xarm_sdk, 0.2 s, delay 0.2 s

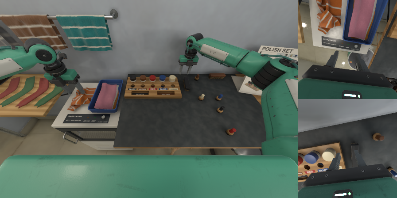R 727 -254 942, 0 0 -100, 0 -100 0, 46. L 477 381 1009, 0 0 -100, 0 -100 0, 58. Base. Head 0 52. Camera 130 1 1391, 61 0 -79, 0 -100 0
right.set_servo_cartesian([726.7, -253.8, 942.2, 179.9, 0.1, 0.0])
right.set_gripper_position(355)
left.set_servo_cartesian([477.2, 381.5, 1009.3, -179.8, 0.1, 0.1])
left.set_gripper_position(445)
base.move(0.0, 0.0, 0.0)
head.move(0.1, 51.9)

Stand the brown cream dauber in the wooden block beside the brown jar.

right.set_servo_cartesian([738.6, -326.7, 941.0, 179.9, 0.1, 0.0])
right.set_gripper_position(324)
left.set_servo_cartesian([477.3, 381.6, 1009.2, -179.8, 0.1, 0.1])
base.move(0.0, -0.1, 0.0)
